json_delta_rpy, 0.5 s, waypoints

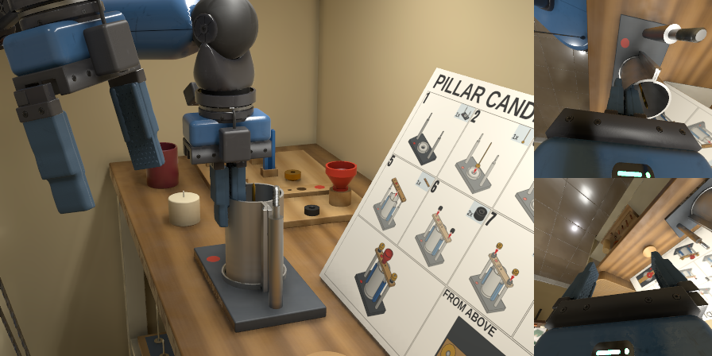R 342 -327 1082, 23 -10 -97, 49 87 3, 94. L 453 -96 951, 0 0 -100, 98 18 0, 7. Base. Camera 395 -861 1254, 13 94 -32, 99 -14 0

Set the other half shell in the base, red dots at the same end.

{"right": {"position": {"x": 0.3, "y": 0.2, "z": 0.0}}, "left": {"position": {"x": -0.4, "y": 0.2, "z": -1.3}, "rotation": {"roll": 0.0, "pitch": 0.0, "yaw": -0.3}, "grip": 0.19}}
